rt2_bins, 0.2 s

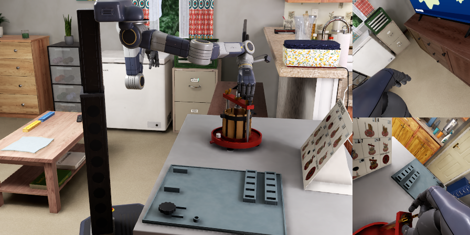R 568 -316 235, 0 0 -100, -21 -98 0, 16, tips 14 25 124, 15 69 125, 6 43 70, -10 41 63, -22 39 57. L 238 450 255, 0 -9 -100, -48 -87 8, 96, tips 15 12 123, 21 -106 124, 4 -106 125, -13 -107 122, -28 -104 102. Base. Camera -35 -1899 715, 16 93 -32, 98 -17 -1

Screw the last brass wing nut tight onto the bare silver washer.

0 128 128 132 128 128 128 213 128 128 128 128 128 128 128 128 129 128 128 129 128 128 129 128 128 128 128 128 128 0 128 128 128 128 128 128 128 128 128 128 128 128 128 128 128 128 128 128
